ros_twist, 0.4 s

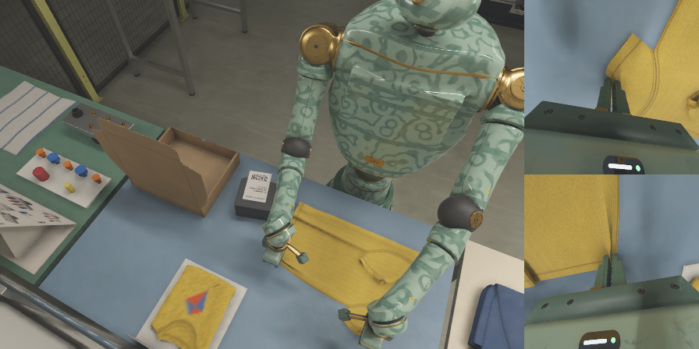R 490 -166 14, 0 1 -100, 100 -1 0, 4. L 583 143 15, 0 0 -100, -100 1 0, 5. Base. Camera 854 -15 1060, -49 -26 -83, -43 90 -3

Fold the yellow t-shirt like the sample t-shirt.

right_twist: {linear: {x: -0.001, y: 0.000, z: 0.004}, angular: {x: 0.00, y: -0.04, z: 0.00}}
right_gripper: {position: 0.003}
left_twist: {linear: {x: -0.001, y: -0.001, z: 0.018}, angular: {x: 0.00, y: -0.03, z: 0.00}}
left_gripper: {position: 0.007}
cmd_vel: {linear: {x: 0.000, y: 0.000}, angular: {z: 0.000}}
